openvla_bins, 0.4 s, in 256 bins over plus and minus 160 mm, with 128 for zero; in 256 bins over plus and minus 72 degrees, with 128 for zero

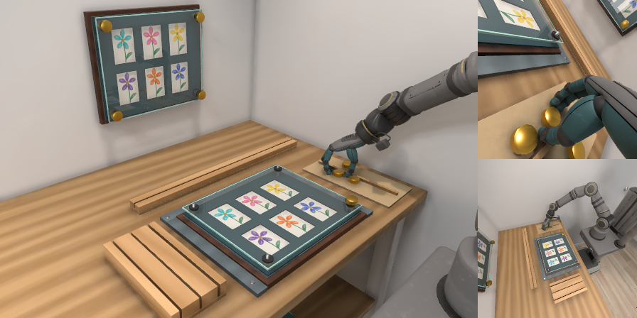R 260 34 1032, -2 89 45, -91 -20 36, 34, tips 13 16 104, 20 63 105, 5 63 105. Base. Camera 511, 2 -89 -45

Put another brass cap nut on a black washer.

128 128 128 128 128 128 71 128 132 128 128 122 128 128 121 128 128 128 128
